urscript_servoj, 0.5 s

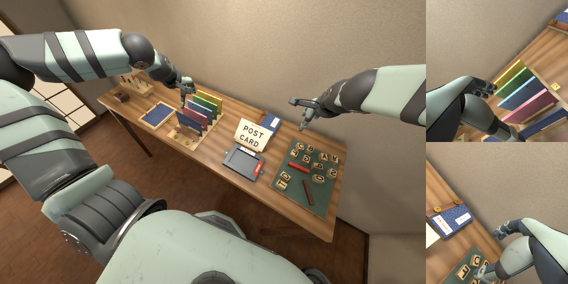R joints 155 3 21 108 26 -12 11, 542 -145 218, 0 0 -100, 99 -17 0, 63, tips 13 1 105, 20 74 105, 5 78 105, -9 34 56. L joints 152 51 37 114 54 -1 -34, 508 291 205, 0 0 -100, -100 0 0, 81, tips 13 10 103, 18 -89 104, 3 -89 105, -11 -90 102. Torso joints 672. Base. Camera 119 27 592, 50 20 -84, 37 -93 0
servoj([2.7135, 0.0466, 0.3696, 1.8877, 0.4573, -0.2159, 0.1837]) # right
rq_move(55) # right
set_thumb([0.013, 0.001, 0.105]) # right
set_index([0.020, 0.074, 0.105]) # right
set_middle([0.005, 0.078, 0.105]) # right
set_ring([-0.009, 0.034, 0.056]) # right
servoj([2.6493, 0.8936, 0.6411, 1.9938, 0.9351, -0.0208, -0.5899]) # left
rq_move(0) # left
set_thumb([0.013, 0.010, 0.103]) # left
set_index([0.018, -0.089, 0.104]) # left
set_middle([0.003, -0.089, 0.105]) # left
set_ring([-0.011, -0.090, 0.102]) # left
set_torso([0.672])
set_base([0.000, 0.000, 0.0000])

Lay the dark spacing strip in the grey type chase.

servoj([2.6811, -0.0107, 0.3665, 2.1702, 0.6617, -0.0680, 0.7238]) # right
rq_move(164) # right
set_thumb([0.013, 0.020, 0.105]) # right
set_index([0.020, 0.059, 0.106]) # right
set_middle([0.005, 0.063, 0.105]) # right
servoj([2.6482, 0.8930, 0.6411, 1.9924, 0.9343, -0.0209, -0.5905]) # left
set_base([0.000, 0.000, 0.0004])
